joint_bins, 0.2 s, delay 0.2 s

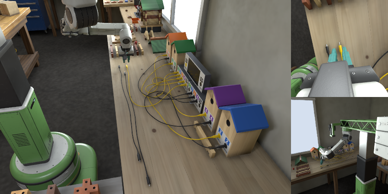R joints -116 68 106 113 -38 -85 -93, 537 384 61, 1 42 -91, 100 -1 0, 21. Torso joints 527. Base. Camera 422 -940 712, 15 79 -60, 98 -19 0

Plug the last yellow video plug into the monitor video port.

129 125 134 122 132 134 126 45 129 128 128 128
